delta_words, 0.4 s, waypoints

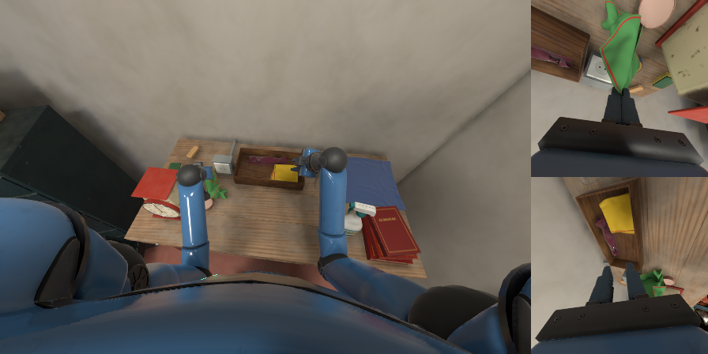R 121 563 434, -31 79 53, -18 50 -85, 26. L -267 641 450, -12 79 60, -98 0 -20, 5. Base. Camera 848, 0 83 56, 100 0 0

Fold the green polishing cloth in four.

R up 24 ccw 1 L up 24 tipaway 0 close 4 B500500500
